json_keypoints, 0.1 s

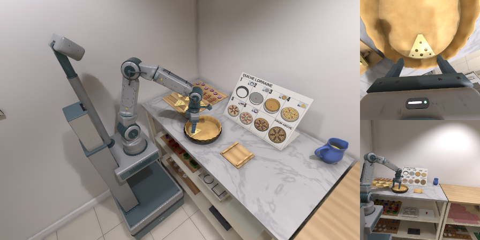R 377 -226 59, -13 9 -99, -51 -86 -1, 89. Base. Camera -109 -882 820, 40 64 -65, 80 -60 -10
{"arm": {"points": [392.4, -236.8, 177.5, 404.7, -179.4, 59.5, 349.3, -272.9, 58.3]}, "base": [0.0, 0.0, 0.000]}

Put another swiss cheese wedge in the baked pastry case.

{"arm": {"points": [410.4, -207.9, 196.7, 422.3, -145.9, 78.6, 370.1, -252.5, 77.1]}, "base": [0.1, 0.0, 0.000]}
